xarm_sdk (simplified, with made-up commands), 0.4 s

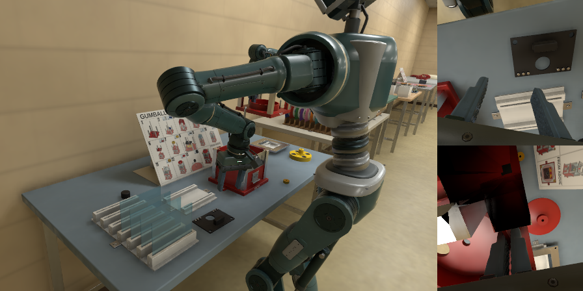R 428 -150 1033, 1 0 -100, 100 -1 1, 5. L 248 224 825, 16 -1 -99, 40 91 5, 58. Base. Camera -232 909 1255, 58 -74 -33, -77 -63 6
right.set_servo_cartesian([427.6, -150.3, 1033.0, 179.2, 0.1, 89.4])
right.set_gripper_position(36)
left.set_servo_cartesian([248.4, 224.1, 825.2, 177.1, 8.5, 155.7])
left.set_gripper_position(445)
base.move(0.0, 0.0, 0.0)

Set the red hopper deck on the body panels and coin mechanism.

right.set_servo_cartesian([431.0, -68.4, 1106.4, 179.5, 0.2, 89.4])
right.set_gripper_position(0)
left.set_servo_cartesian([223.3, 285.0, 790.4, 180.1, 11.9, 175.9])
